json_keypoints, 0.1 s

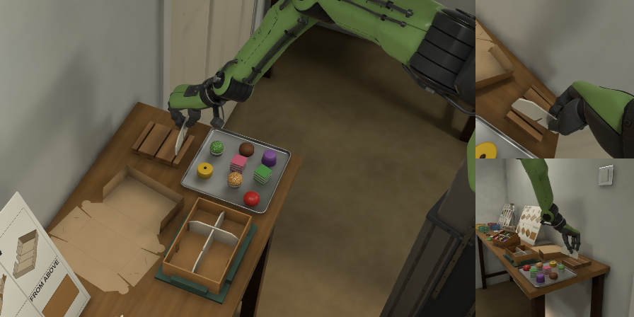R 51 -701 889, -18 -12 -98, 35 -94 5, 0, tips 14 40 125, 25 52 126, 6 55 125, -10 42 58. Base. Camera 914 72 2074, -54 -39 -75, -65 75 8
{"arm": {"points": [72.5, -686.4, 1006.0, 47.5, -691.3, 888.3, 54.4, -710.0, 889.4], "thumb": [14.1, 40.0, 124.7], "index": [24.6, 52.2, 125.6], "middle": [5.8, 55.4, 125.4], "ring": [-10.1, 41.5, 58.3]}, "base": [0.0, 0.0, 0.000]}

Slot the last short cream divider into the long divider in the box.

{"arm": {"points": [72.3, -686.8, 1012.7, 47.6, -691.8, 895.0, 54.5, -710.5, 896.0], "thumb": [15.6, 49.7, 121.3], "index": [22.7, 47.1, 123.9], "middle": [5.6, 52.0, 123.9], "ring": [-10.1, 42.3, 56.9]}, "base": [0.1, 0.0, 0.000]}
